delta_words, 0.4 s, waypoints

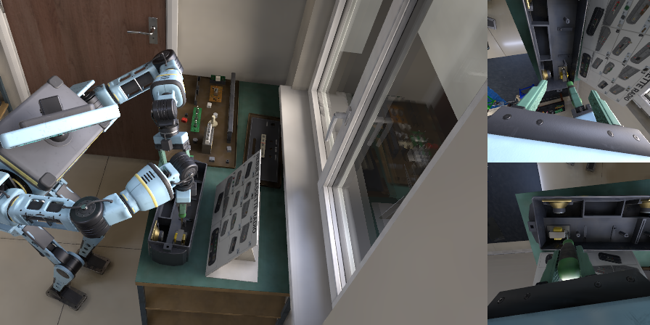R -55 1243 872, 1 100 -2, -12 2 99, 29. L -88 1173 993, 24 88 -42, 90 -36 -24, 80. Base. Camera 1461, 10 75 66, 99 -13 0

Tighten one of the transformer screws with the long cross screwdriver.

R right 2 down 5 cw 24 close 29 B500500500
